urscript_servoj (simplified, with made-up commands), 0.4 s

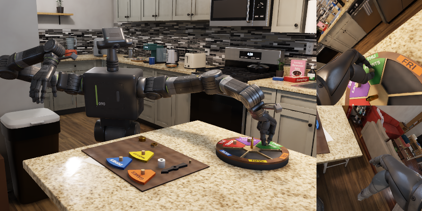R joints 122 48 -76 123 -93 99 -106, 411 -155 193, 0 0 -100, 100 0 0, 96, tips 15 -12 123, 21 106 124, 4 106 125, -13 107 122, -28 104 102. L joints -47 111 41 49 74 -102 110, 347 752 49, 0 -2 -100, 75 -66 1, 4, tips 15 -34 124, 16 -61 126, 7 -45 62, -11 -43 56, -22 -42 51. Torso joints 225. Base. Camera 1620 566 484, -95 -19 -23, -20 98 1
right: servoj([2.1253, 0.8336, -1.3302, 2.1397, -1.6308, 1.7233, -1.8566])
right: rq_move(0)
right: set_thumb([0.015, -0.012, 0.123])
right: set_index([0.021, 0.106, 0.124])
right: set_middle([0.004, 0.106, 0.125])
right: set_ring([-0.013, 0.107, 0.122])
right: set_little([-0.028, 0.104, 0.102])
left: servoj([-0.8131, 1.9314, 0.7113, 0.8614, 1.2998, -1.7862, 1.9157])
left: rq_move(245)
left: set_thumb([0.015, -0.034, 0.124])
left: set_index([0.016, -0.061, 0.126])
left: set_middle([0.007, -0.045, 0.062])
left: set_ring([-0.011, -0.043, 0.056])
left: set_little([-0.022, -0.042, 0.051])
set_torso([0.225])
set_base([0.000, 0.000, 0.0000])

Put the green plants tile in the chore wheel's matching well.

right: servoj([2.1250, 0.8353, -1.3299, 2.1403, -1.6306, 1.7228, -1.8576])
left: servoj([-0.7385, 1.9523, 0.7066, 0.8666, 1.2744, -1.8463, 1.8781])
left: rq_move(218)
left: set_thumb([0.014, -0.025, 0.124])
left: set_index([0.015, -0.069, 0.126])
left: set_middle([0.007, -0.044, 0.066])
left: set_ring([-0.011, -0.043, 0.059])
left: set_little([-0.021, -0.040, 0.053])
set_base([0.000, 0.000, 0.0002])
